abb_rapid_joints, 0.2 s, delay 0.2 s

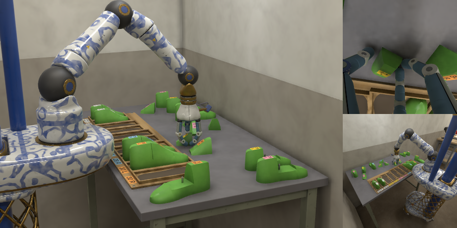R joints -35 50 -31 98 37 42 94, 533 109 866, 0 0 -100, -32 -95 0, 40, tips 0 -60 147, 10 6 147, -10 6 147. Torso joints 589. Base. Camera -112 -1463 1456, 33 90 -27, 94 -35 -2
MoveAbsJ [-35.5,50.3,-31.0,98.5,36.8,41.8,93.8], vmax, fine, tool0;
g_MoveTo 39.7;
Set_thumb [0.0,-59.5,146.5];
Set_index [10.3,5.9,146.7];
Set_middle [-10.5,6.0,146.8];
Set_torso [588.9];
Set_base [0.0,0.0,0.0];

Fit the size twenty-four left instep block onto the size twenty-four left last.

g_MoveTo 31.8;
Set_thumb [0.0,-46.5,148.0];
Set_index [10.3,5.7,146.7];
Set_middle [-9.8,6.3,146.6];
Set_base [0.0,0.2,0.0];
